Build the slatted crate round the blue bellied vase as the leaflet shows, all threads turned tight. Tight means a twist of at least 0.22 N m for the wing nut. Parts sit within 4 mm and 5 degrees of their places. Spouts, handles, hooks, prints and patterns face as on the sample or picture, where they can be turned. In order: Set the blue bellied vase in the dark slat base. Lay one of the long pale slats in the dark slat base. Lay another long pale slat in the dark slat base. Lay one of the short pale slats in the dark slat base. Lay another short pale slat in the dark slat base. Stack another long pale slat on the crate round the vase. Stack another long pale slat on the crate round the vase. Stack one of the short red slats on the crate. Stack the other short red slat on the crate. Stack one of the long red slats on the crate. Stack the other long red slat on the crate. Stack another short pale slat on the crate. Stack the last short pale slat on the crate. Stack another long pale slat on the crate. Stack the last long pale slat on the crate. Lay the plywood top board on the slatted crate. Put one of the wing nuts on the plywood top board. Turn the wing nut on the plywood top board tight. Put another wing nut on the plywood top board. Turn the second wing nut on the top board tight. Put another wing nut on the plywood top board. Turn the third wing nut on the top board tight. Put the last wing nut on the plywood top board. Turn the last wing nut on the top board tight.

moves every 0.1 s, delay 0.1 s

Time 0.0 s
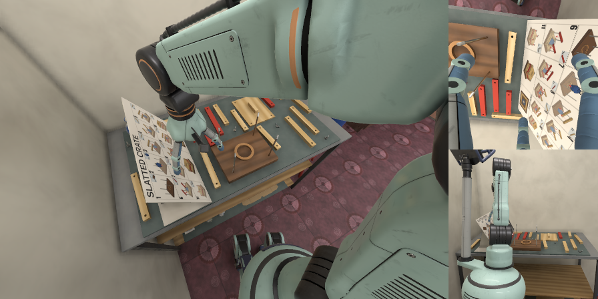C558 R477602314500600500400500494142t500418647i571541647m429541647e538511260

hold
R500497500
R500490501e500490500
R500481501e499480500
R500475502501500500500e500474499
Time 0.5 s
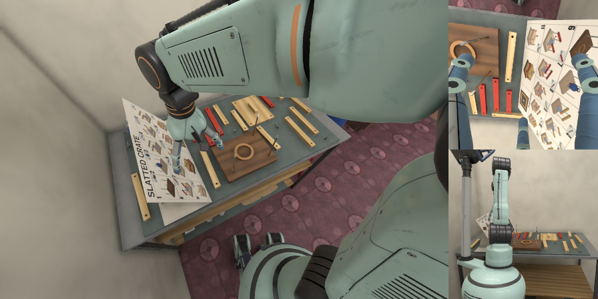C558 R477601314500600500400500494142t500418647i571541647m429541647e538512260

R500474502e500475499
R500476501e499476500
R500480500e498476500
R500482500e498476500
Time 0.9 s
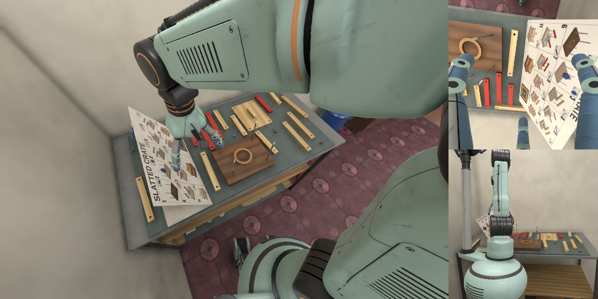C558 R477600315500600501400500494142t500418647i571541647m429541647e538511260

R500486499e496477501
R500495498499500500500e496484502
R500500498
R500503498499500500500
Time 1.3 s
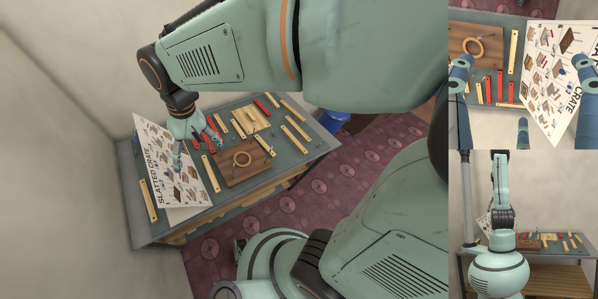C558 R476603315500600500400500494142t500418647i571541647m429541647e537509260

hold
hold
R503498513501504500500t500502500i498499500m502499500
R505499526502508500500t500512500i490494500m510494500
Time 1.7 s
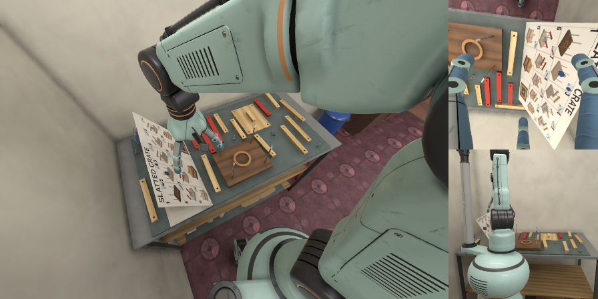C558 R477603316500600500400500495142t500418647i571541647m429541647e537509261

R507500537504512500500i490494500m510494500
R509500545506515501500t500510500i491495500m509495500
R511499550506516501500t500507499i491495499m509495499
R511499553506517500500t500506500i491495500m509495500
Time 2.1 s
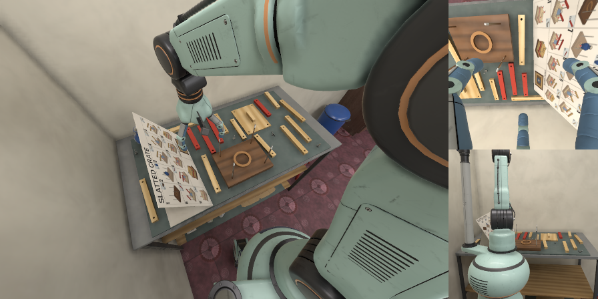C558 R480603333500600506401499514122t500431647i560534647m440534647e535511266

R511499555507518500500t500505500i491495500m509495500
R511500555507518500500t500506500i490494500m510494500
R511500554507518500500t500507500i490494500m510494500
R510499554507518500500t500508500i490494500m510494500
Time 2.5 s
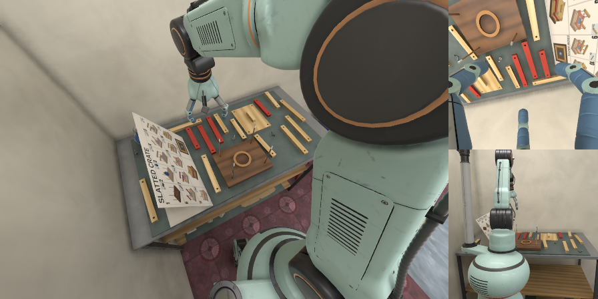C558 R485603357503599514408497540100t500438647i549528647m451528647e531516277

R510499555507518501500t500508500i490494500m510494500
R511500555507518501500t500508500i490494500m510494500
R511500554507518500500t500508500i496498500m504498500
R510499554507517500500t500508500i495498500m505498500
